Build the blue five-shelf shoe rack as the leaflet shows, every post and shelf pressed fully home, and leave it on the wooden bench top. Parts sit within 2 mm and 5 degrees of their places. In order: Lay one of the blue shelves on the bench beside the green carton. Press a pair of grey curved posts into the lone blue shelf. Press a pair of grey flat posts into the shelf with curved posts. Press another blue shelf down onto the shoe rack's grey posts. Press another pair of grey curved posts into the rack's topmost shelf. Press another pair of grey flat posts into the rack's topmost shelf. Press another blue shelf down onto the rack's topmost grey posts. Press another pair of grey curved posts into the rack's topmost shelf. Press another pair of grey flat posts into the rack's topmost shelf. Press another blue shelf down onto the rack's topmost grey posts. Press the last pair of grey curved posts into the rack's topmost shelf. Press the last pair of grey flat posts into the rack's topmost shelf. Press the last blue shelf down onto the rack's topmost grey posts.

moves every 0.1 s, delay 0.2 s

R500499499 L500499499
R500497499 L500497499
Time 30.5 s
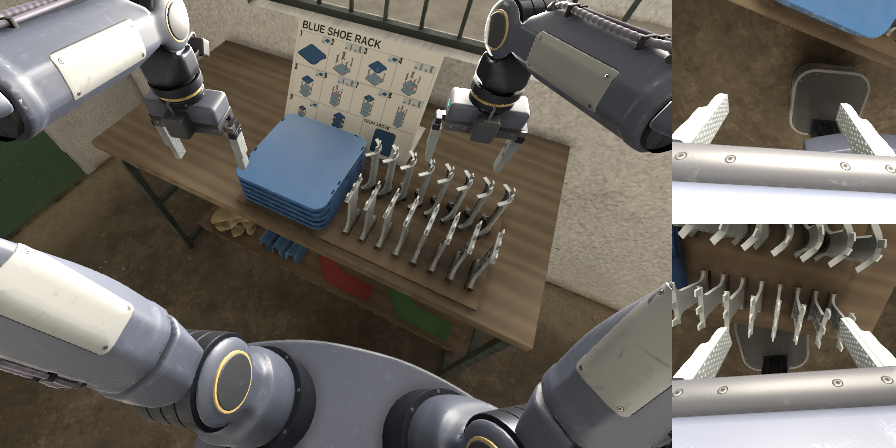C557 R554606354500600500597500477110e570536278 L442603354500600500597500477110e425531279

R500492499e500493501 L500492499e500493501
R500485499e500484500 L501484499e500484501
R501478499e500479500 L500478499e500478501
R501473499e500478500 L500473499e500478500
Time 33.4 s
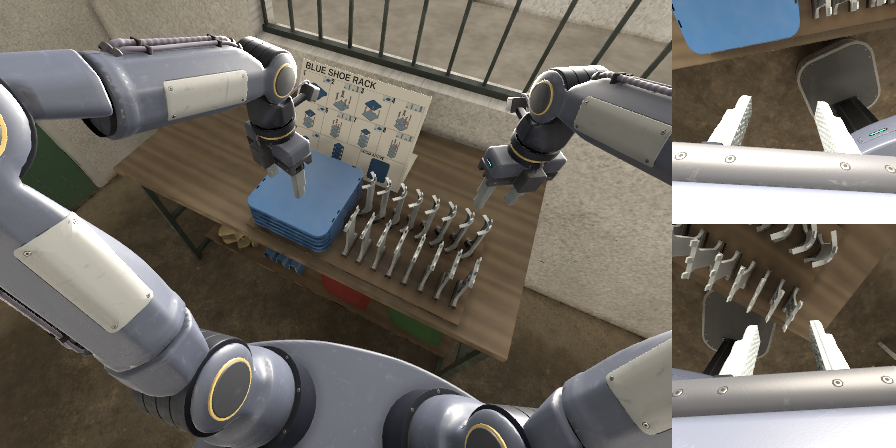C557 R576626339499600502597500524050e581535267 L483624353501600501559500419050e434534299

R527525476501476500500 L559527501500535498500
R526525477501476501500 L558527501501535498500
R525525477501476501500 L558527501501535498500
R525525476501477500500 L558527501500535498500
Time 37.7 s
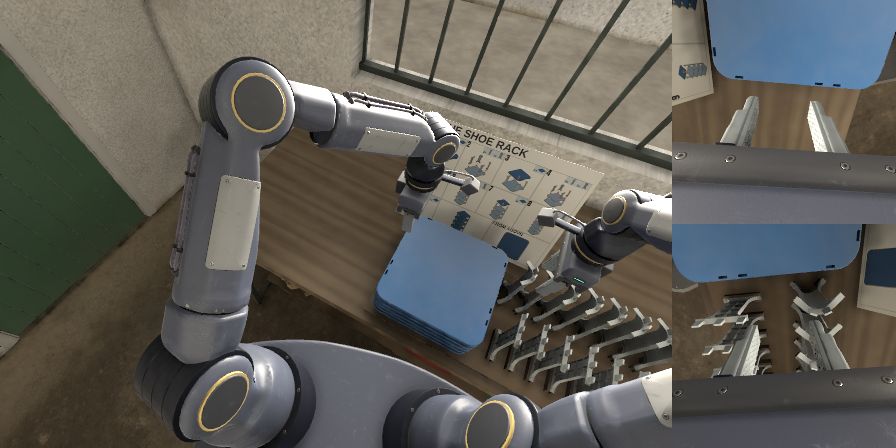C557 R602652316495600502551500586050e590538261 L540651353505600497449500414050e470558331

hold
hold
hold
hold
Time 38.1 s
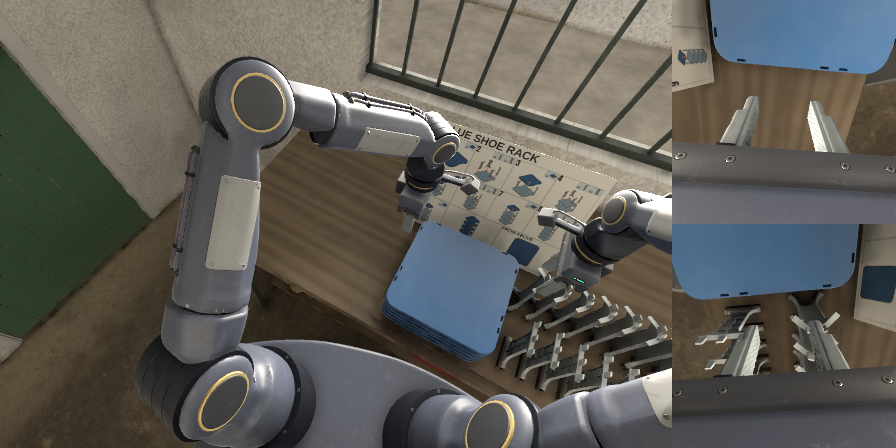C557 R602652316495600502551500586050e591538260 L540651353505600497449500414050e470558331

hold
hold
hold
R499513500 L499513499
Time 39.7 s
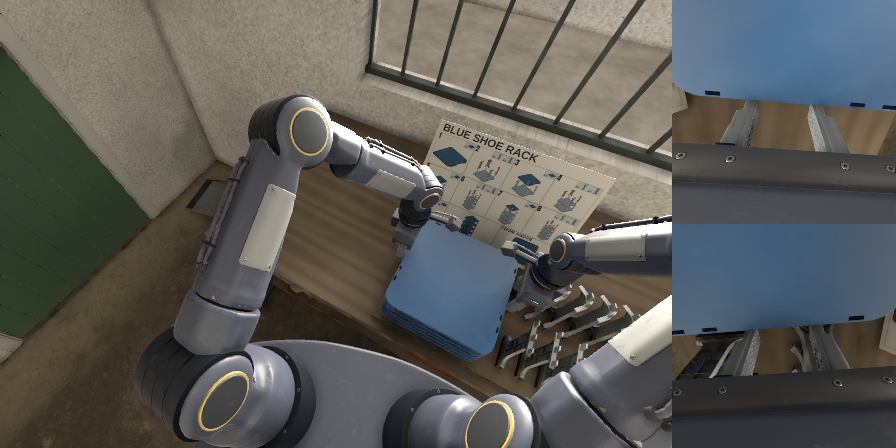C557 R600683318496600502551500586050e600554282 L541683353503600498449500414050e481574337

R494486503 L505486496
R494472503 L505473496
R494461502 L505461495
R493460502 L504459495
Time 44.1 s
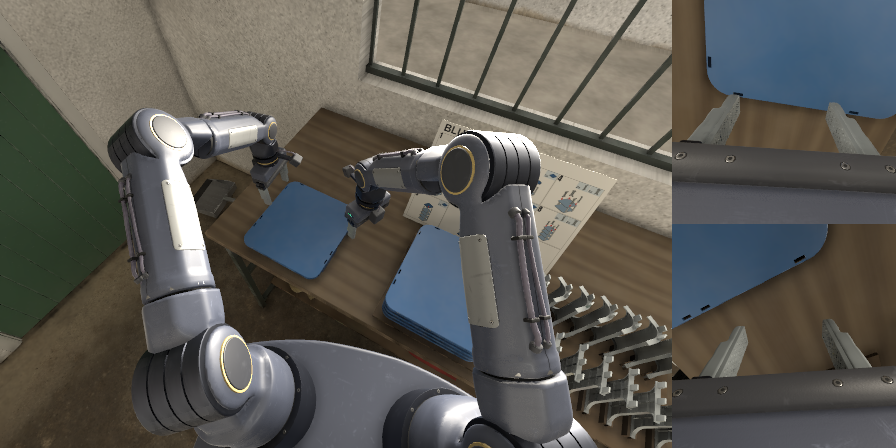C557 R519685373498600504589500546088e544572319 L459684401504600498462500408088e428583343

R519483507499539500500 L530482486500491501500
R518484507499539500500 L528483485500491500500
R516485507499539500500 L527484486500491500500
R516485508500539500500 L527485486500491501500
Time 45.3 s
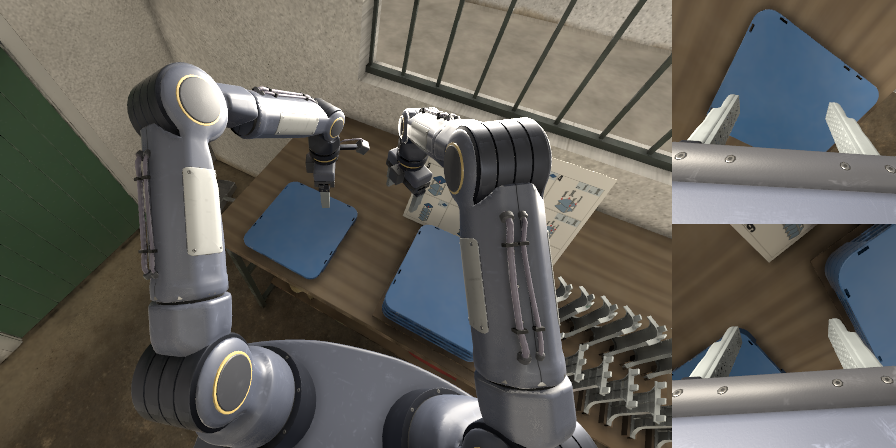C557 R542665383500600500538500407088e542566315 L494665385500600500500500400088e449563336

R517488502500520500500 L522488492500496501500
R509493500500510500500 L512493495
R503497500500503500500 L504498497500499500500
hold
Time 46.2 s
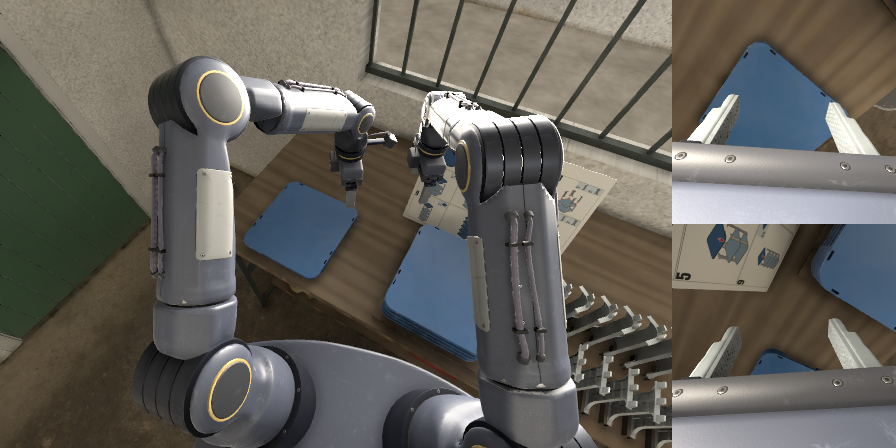C557 R550660384500600500507500400088e544565314 L505660381500600500507500400088e455561335

L501499498
hold
hold
hold
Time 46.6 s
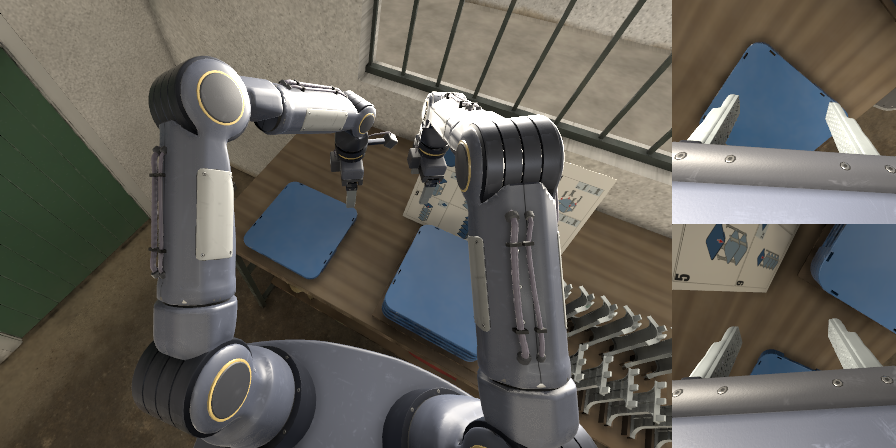C557 R550660384500600500507500400088e544565314 L505659381500600500507500400088e456561335

B500499497
B498495488
B496488474
B494482460
B493477449
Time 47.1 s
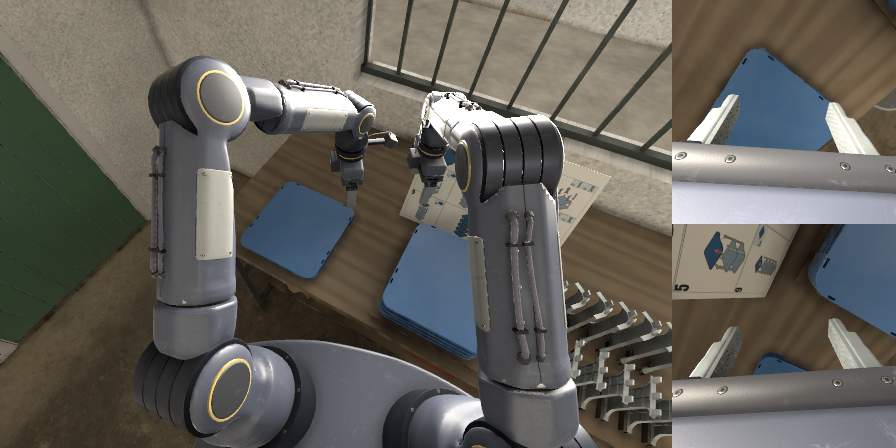C557 R551660384501600500507500400088e545565314 L505660381500600500507500400088e457561334

B491473439
B489469431
B488468427
B488467425
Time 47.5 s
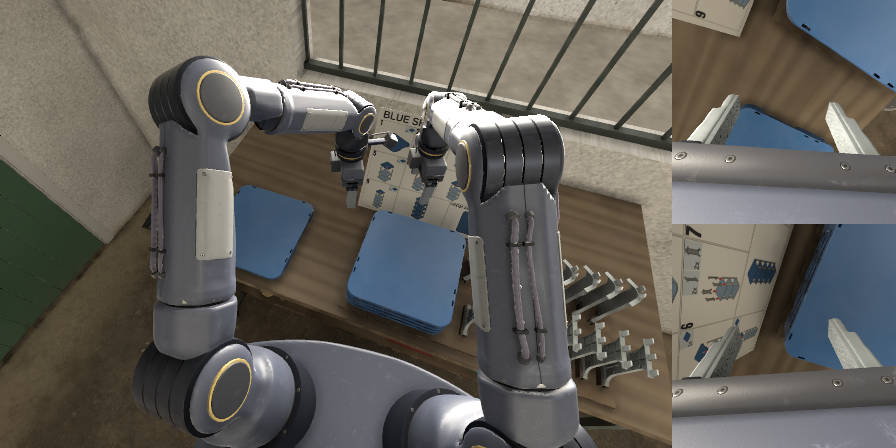C557 R550660384500600500507500400088e544565314 L505660381500600500507500400088e456561334

B488466422
B489468428
B489470431
B491474441
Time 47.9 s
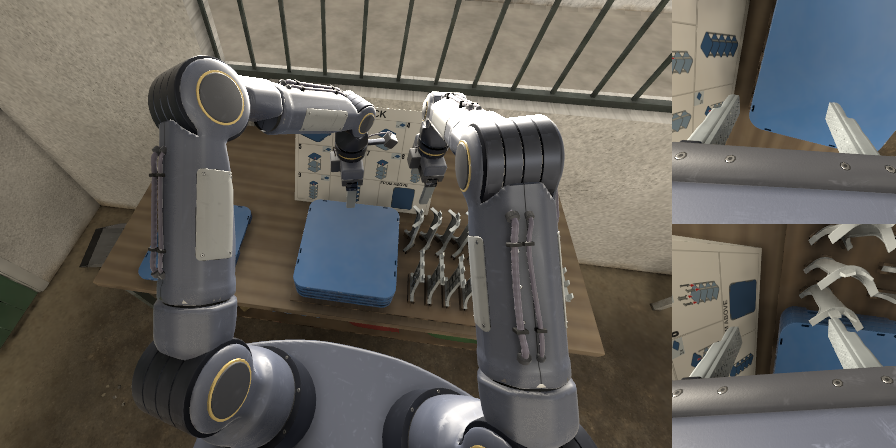C557 R550660384500600500507500400088e544565314 L505660381500600500507500400088e455561334

B492478450
B494483462
B497489475
hold
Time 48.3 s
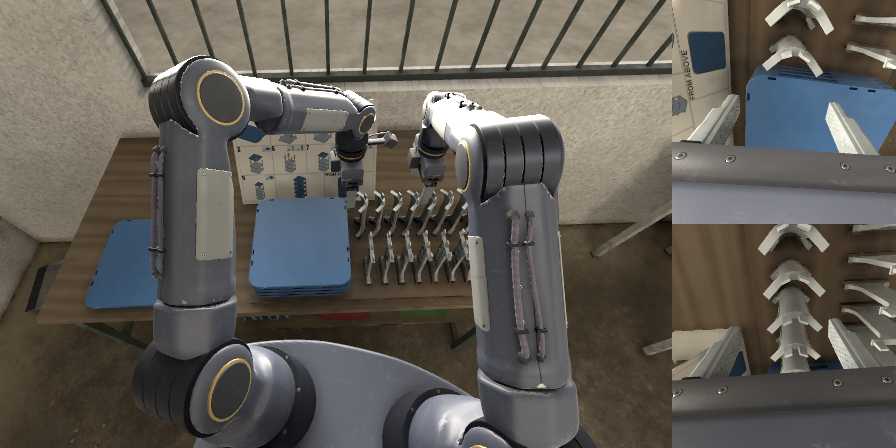C557 R550660384500600500507500400088e542565315 L505659381500600500507500400088e454561335

hold
hold
hold
hold
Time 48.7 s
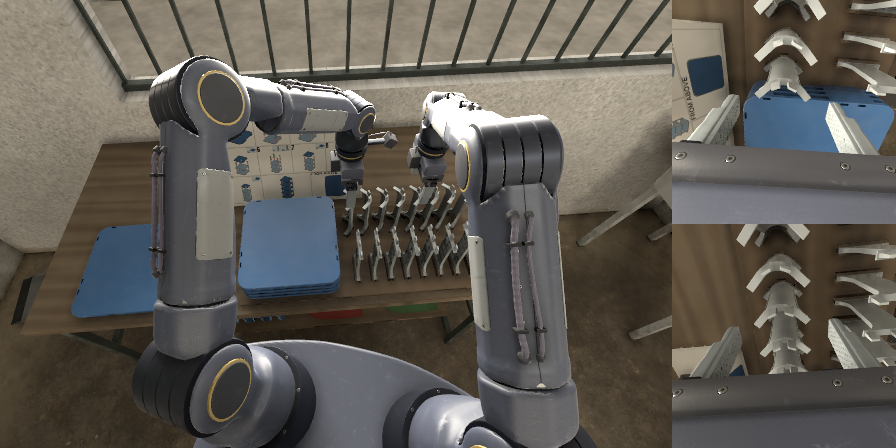C557 R550660384500600500507500400088e544565314 L505660381500600500507500400088e456561335

hold
hold
R497510500 L498510499
R495521501500499500500 L496522499
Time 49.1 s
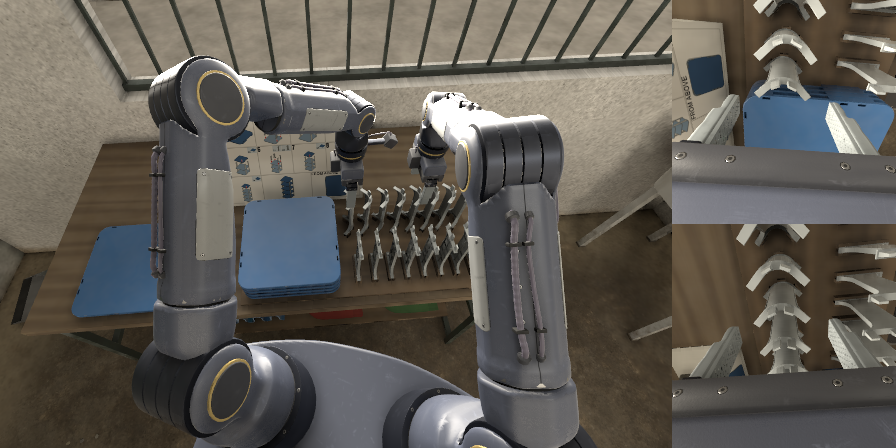C557 R550660384500600500507500400088e544565314 L505659381500600500507500400088e456561335

R496532501 L496533500
R499536499 L498537500500499500500
R500532498 L500533499
R500524499 L500525499
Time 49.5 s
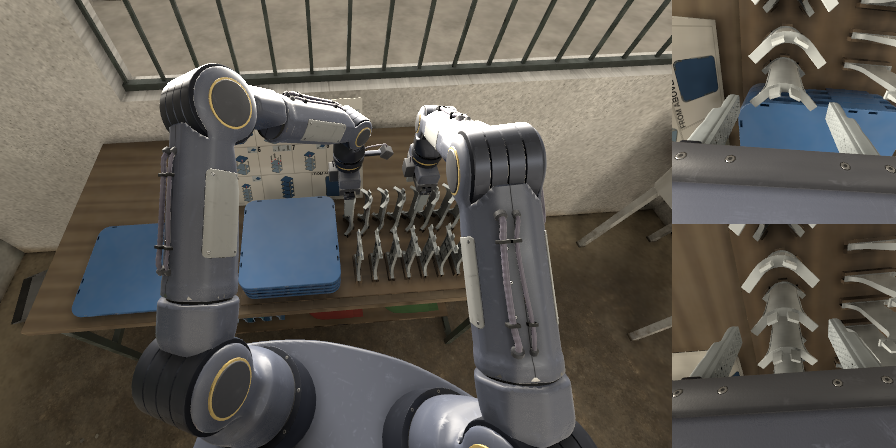C557 R549672385500600499508499400088e543572318 L504672381500600500507500400088e457567339

R500512499 L500512499
hold
hold
R500498499500500500460 L500498499500500500460
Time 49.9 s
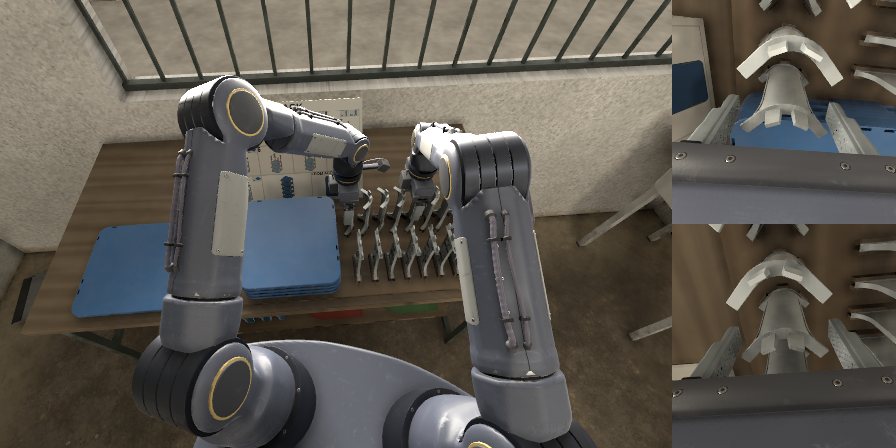C557 R549679384500600500508500400088e543576320 L504679381500600500508500400088e459571341

R500499499500500500460 L500499499500500500460
R500499499500500500460 L500499499500500500460
L500499499500500500460
L500499499500500500460
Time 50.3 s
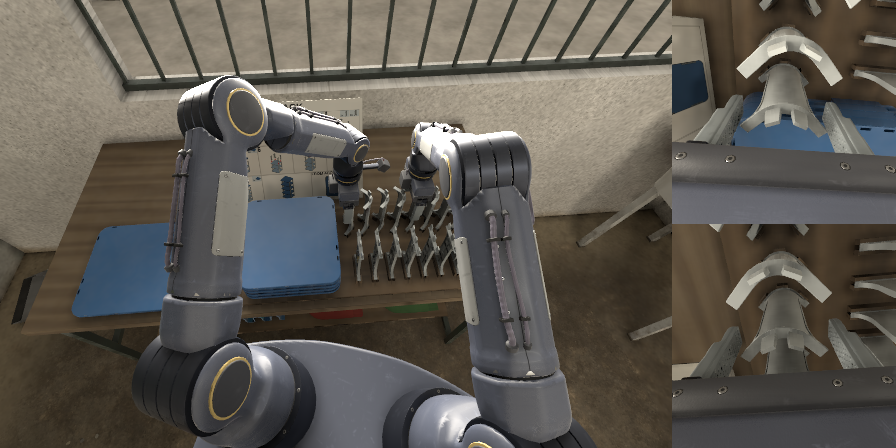C557 R549679384500600500508500400088e543576320 L504679381500600500508500400069e459571341

R500499499500500500460 L500499499501500500490
R500499499500500500490 L500499499501500500490
R500499499500500500490 L500499499500500500490
R500499499501500500490
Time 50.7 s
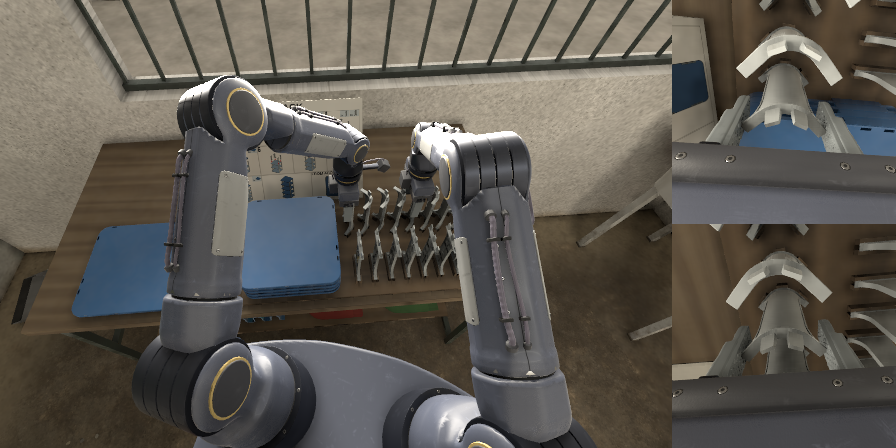C557 R549679385500600499508499400067e543576320 L504679381500600500508500400067e459570340

hold
hold
hold
hold
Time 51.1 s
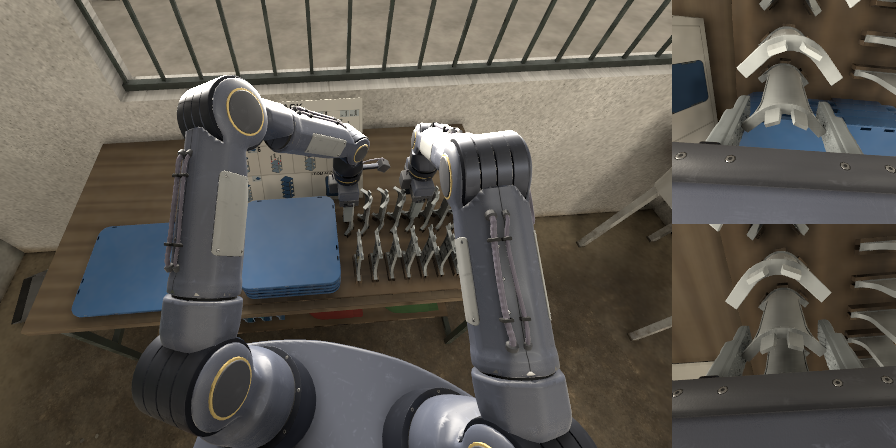C557 R549679384500600500508500400067e543575320 L504679381500600500508500400067e459570340

hold
R500489499 L501489499
R500476499 L501476499
R500462499 L500462499
R501452499 L499452499
R500443499 L500443499
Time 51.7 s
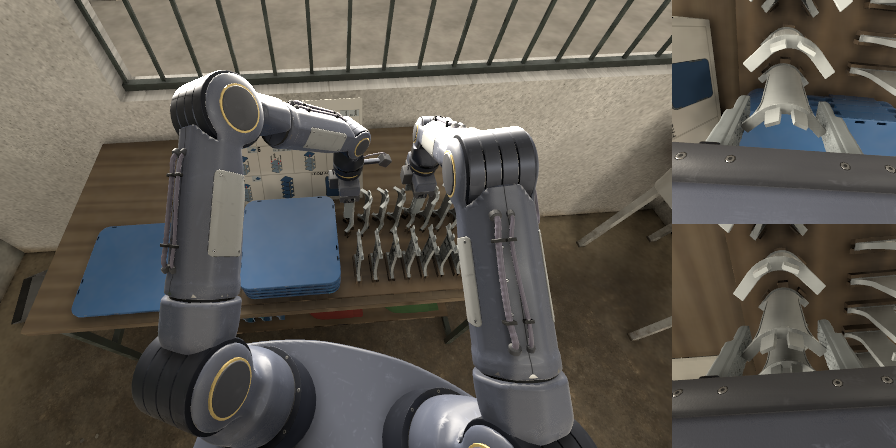C557 R549670384500600500508500400067e543570317 L504670381500600500508500400067e457565338

R500439499 L501439499
R501443498 L501444499500499500500
R503449497 L501450500500497500500
R505456495499499500500 L504455502500488500500
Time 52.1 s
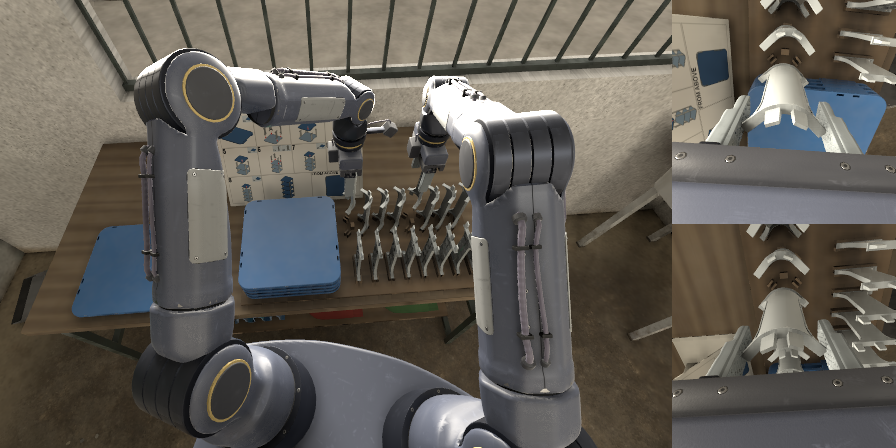C557 R549643384500600501508500400067e544559311 L504644381500600500509500400067e453555330

R508462492499498500500 L507461504500479500500
R508469491500497500500 L507469509500470500500
R506477492500496500500 L504477514500464500500
R501485494500496500500 L500485517500462500500
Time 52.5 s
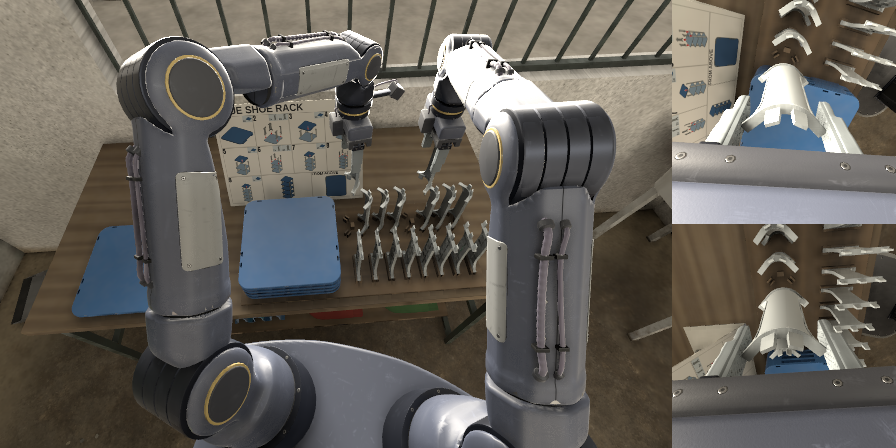C557 R552628382500600500511500401067e546553306 L506628385500600500542500409067e456551327

R498490495500496500500 L497490518500461500500
R495495494500496500500 L494494518500461500500
R494498493500496500500 L492498516500462500500
R493503491500496500500 L491502514500462500500
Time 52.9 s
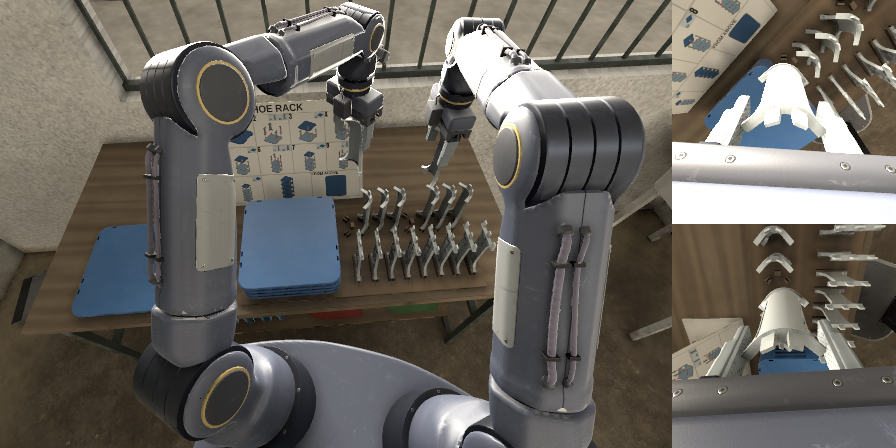C557 R551625380500600500517500401067e547550303 L505625393500600500585500447067e461553328

R493507489500496500500 L491506512500462500500
R493511486500496500500 L492511510501462500500
R494512485500496500500 L493513506501465500500e501506505
R496512485500497500500 L494512502500471500500
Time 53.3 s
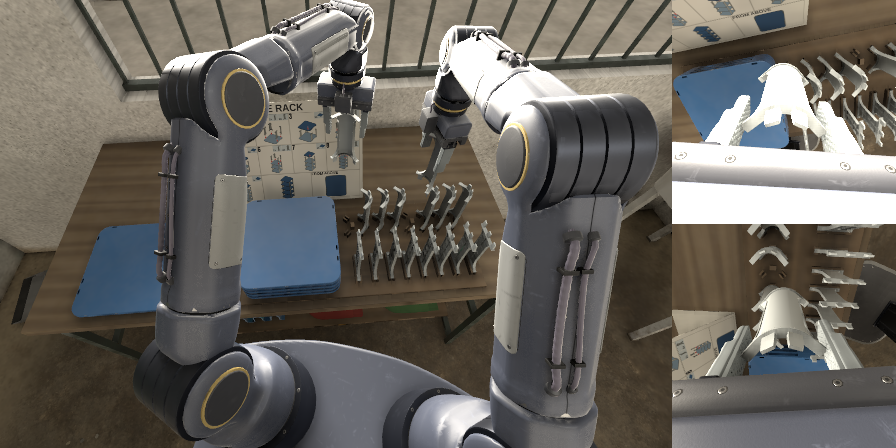C557 R548629375500600500523500403067e546548300 L501628398500600500600500500067e463556330

R498509488500498500500 L496509500500480500500
R498505493 L498505499500489500500
R499501497
hold
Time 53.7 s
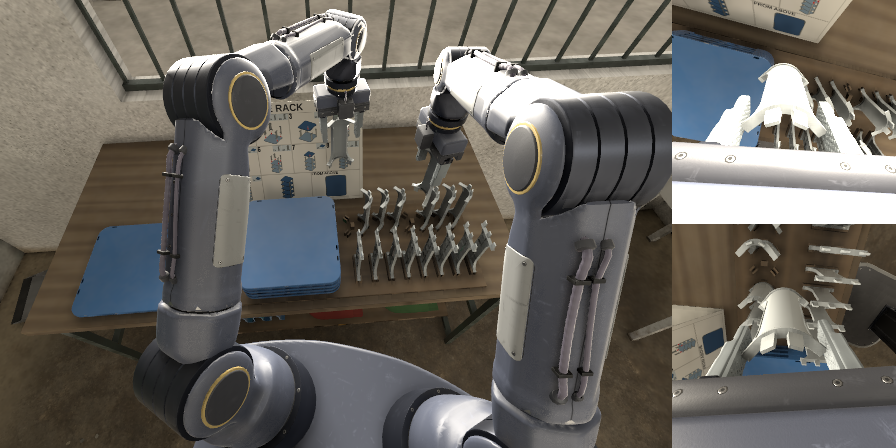C557 R547632372500600500526500403067e546546298 L500632398500600500597500525067e463556331

hold
B500502502
B501510510
B503521521
B504532532
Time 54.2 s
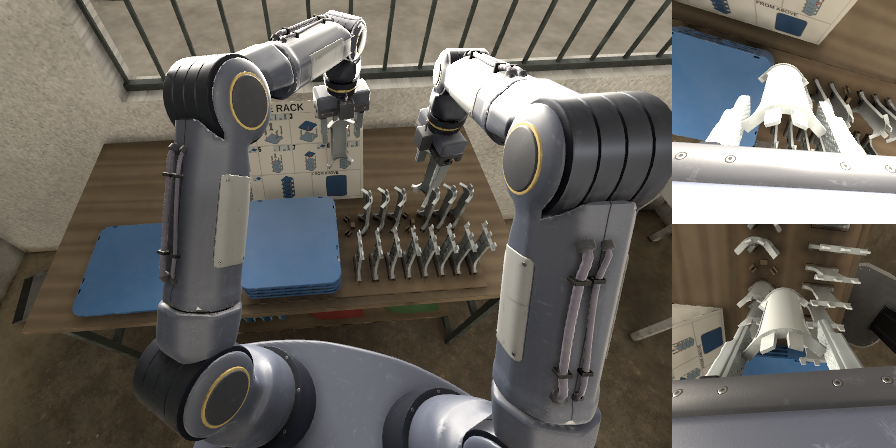C557 R546632372499600500525500403067e546546298 L500631399500600500597500525067e464556331

B504542543
B505550551
B505558559
B505562564
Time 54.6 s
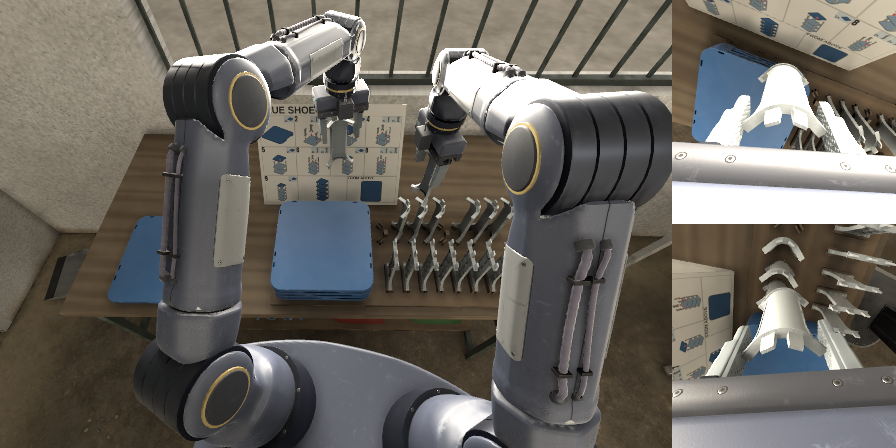C557 R546632372500600500526500403067e545546298 L499632399500600500597500525067e462556331

B505567569
B505567569
B505567569
B505565567
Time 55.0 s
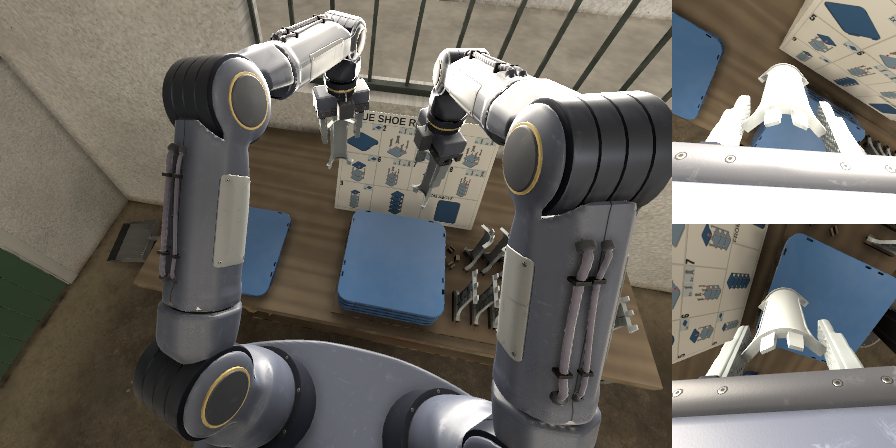C557 R547632371500600500525500403067e546546297 L500632398500600500597500525067e463556330

B505560562
B505554556
B505547548
B504537537
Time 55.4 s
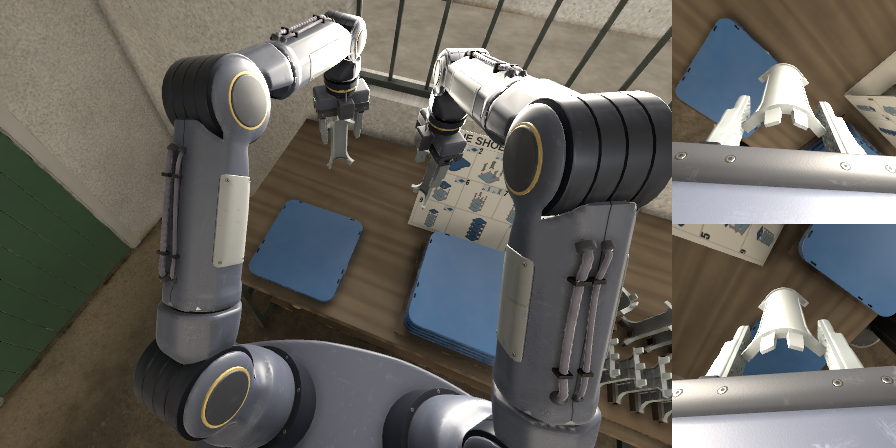C557 R547632371500600500525500403067e546546297 L500632398501600500597500525067e464556330

B503527527
B502515516
hold
hold
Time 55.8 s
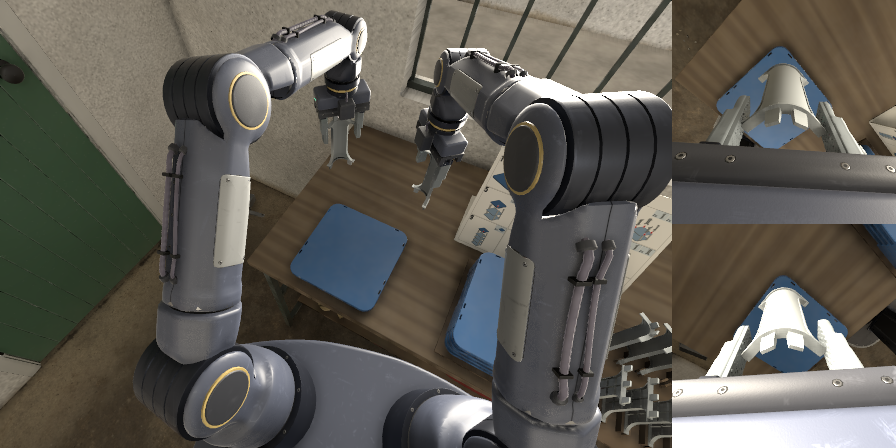C557 R547632371500600500525500403067e547546297 L501632398501600500597499525067e465556330

hold
hold
hold
hold
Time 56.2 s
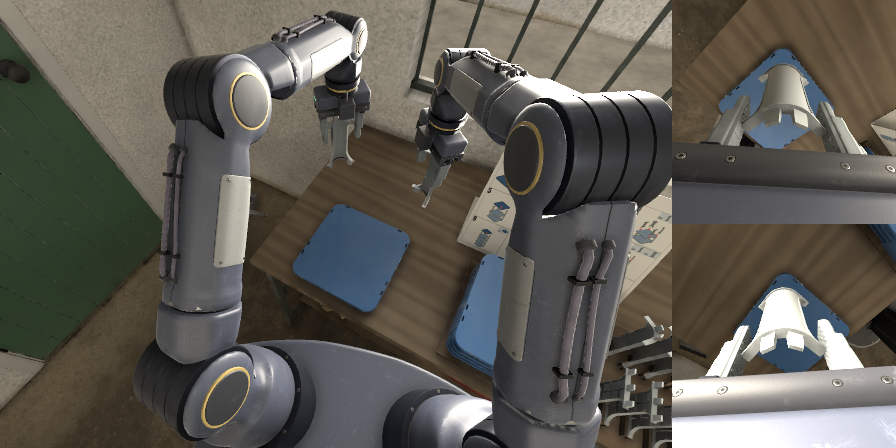C557 R547632372500600500525500403067e545546298 L500632398500600500597500525067e463556331

hold
R499514498 L501513498
R498530498 L501530497
R498548498 L500549496
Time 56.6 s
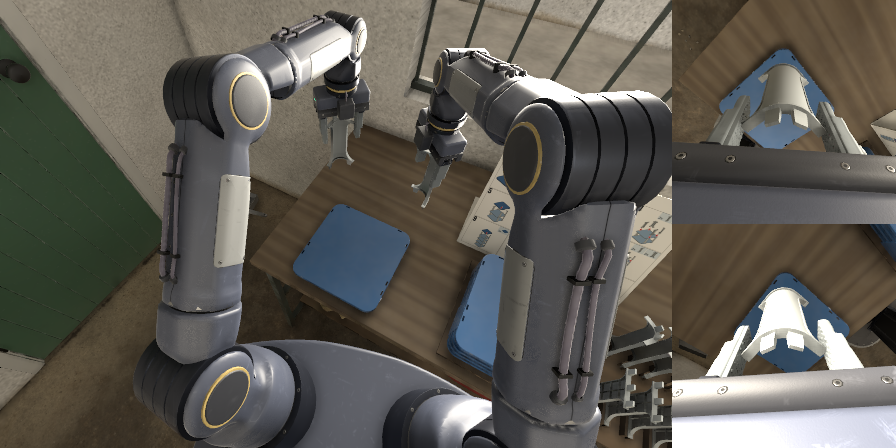C557 R546634372500600500525500403067e545546299 L500633399500600500597500525067e463557331

R497558498 L501558495
R497563497 L502562494
R497561496 L502561494
R498547497 L501548496
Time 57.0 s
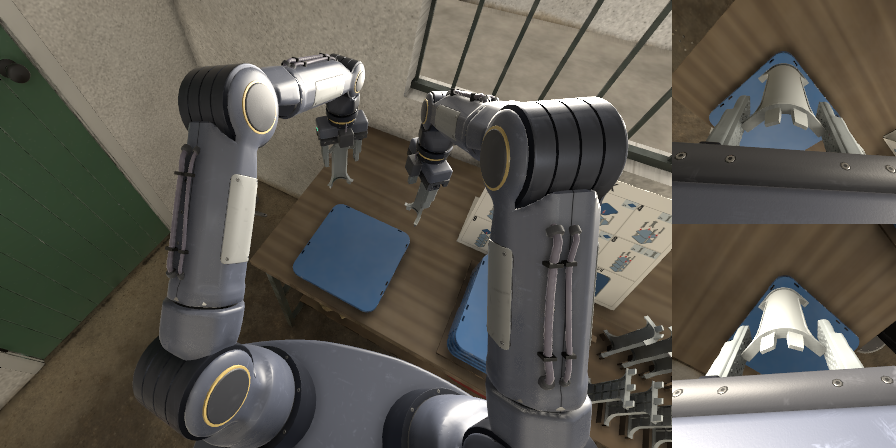C557 R545661371500600499525499403067e543554306 L501660397500600499597500525067e465564336

R498533498 L501533497
R499516498 L500515498
hold
R500499499
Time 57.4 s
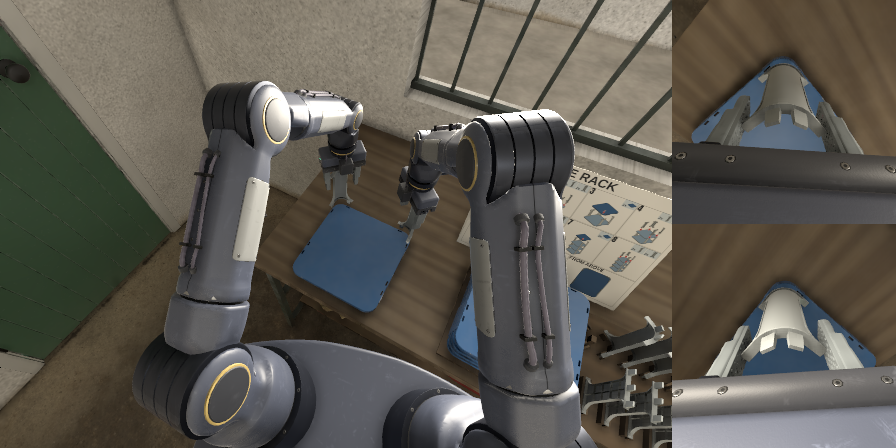C557 R545673370500600500525500403067e542562312 L501673396500600500597500525067e467570339

L500499499
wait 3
R500498500
hold
hold
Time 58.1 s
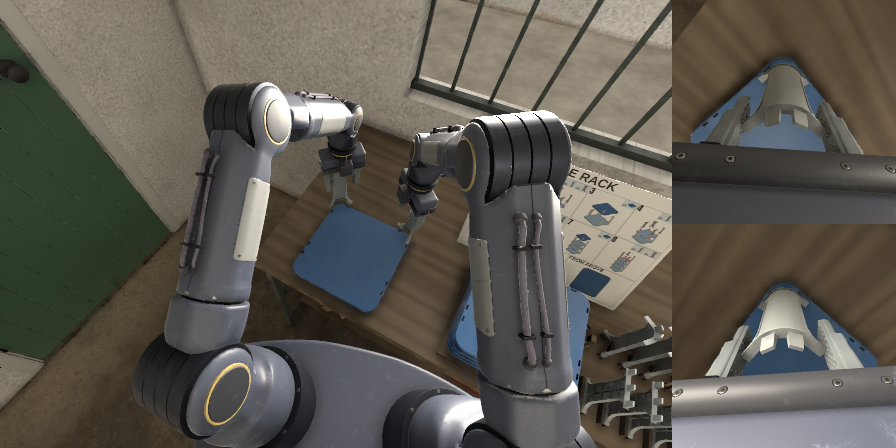C557 R545673370500600500525500403067e543562312 L501673396500600500597500525067e467570339

hold
R500505498 L500505498
R500510497 L499510498
R500511498 L499511498
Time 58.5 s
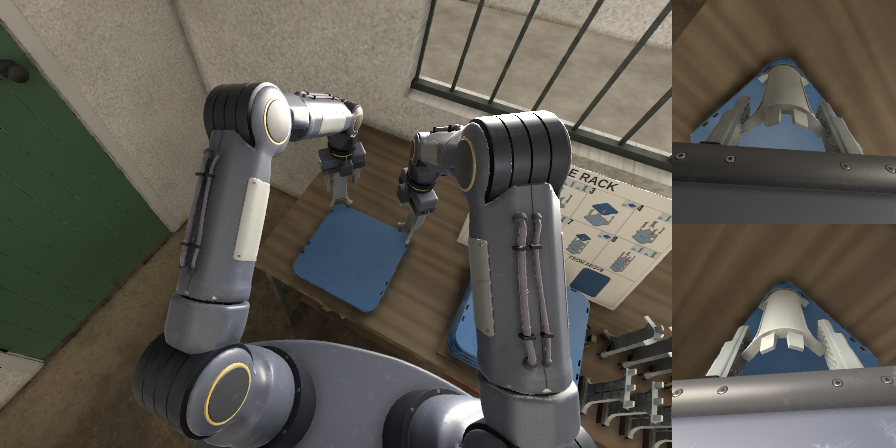C557 R545675370500600500525500403067e542562312 L501674396500600500597500525067e468571340

R500507499 L500507498
R500504499 L500504499
hold
hold
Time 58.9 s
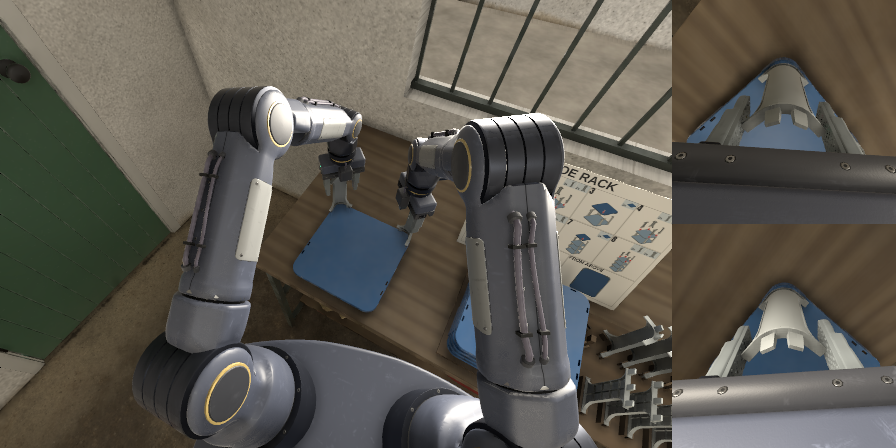C557 R545676371500600500525500403067e542563314 L501677396500600500597500525067e468573341

hold
R500499499
R500494499
R500493499
L500498498
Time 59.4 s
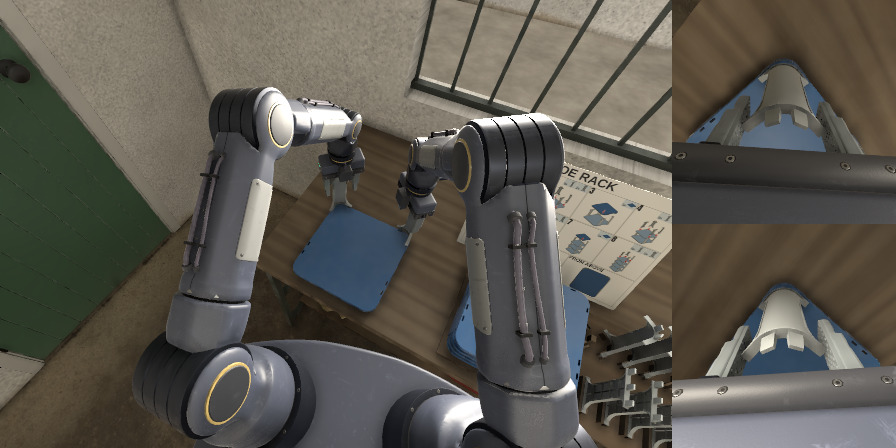C557 R544676370500600500525500403067e542563313 L501678396500600500597500525067e468573341

hold
hold
R500502499
R499505498
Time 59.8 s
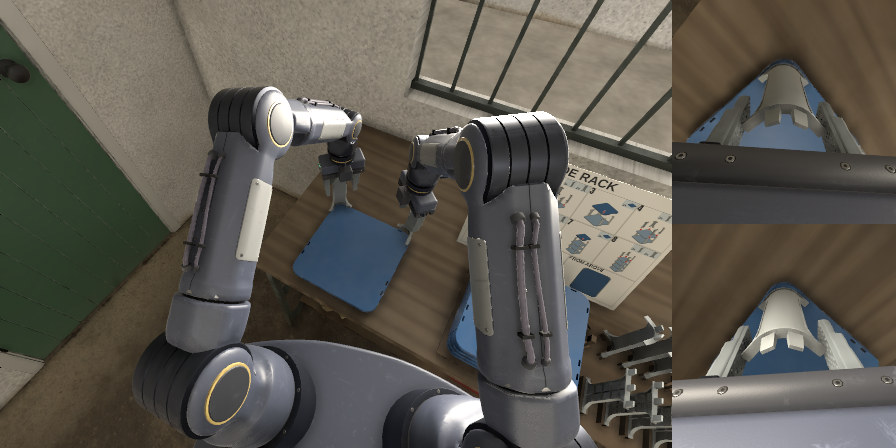C557 R544675370500600500525500403067e542562313 L501677395500600500597500525067e468573340

R499506498
R500504499
R500502499
hold
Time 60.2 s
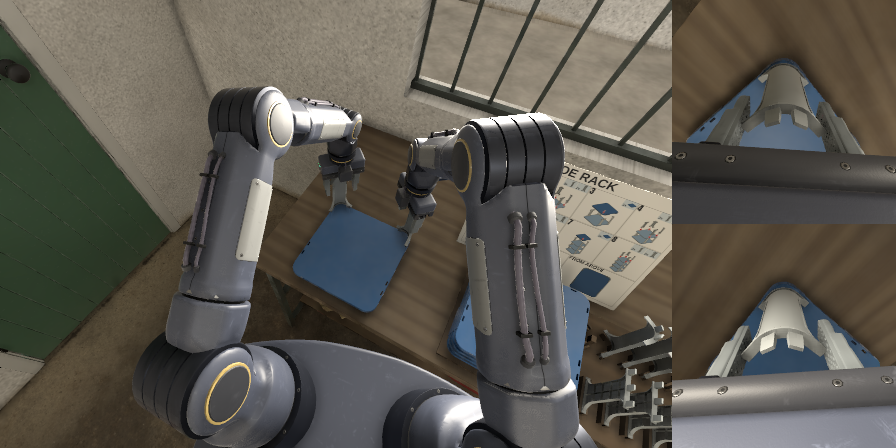C557 R544677370500600500525500403067e542564313 L501677395500600500597500525067e468573340

R500500499
hold
L500500499
R500503499 L500503499
R500507499 L500507499
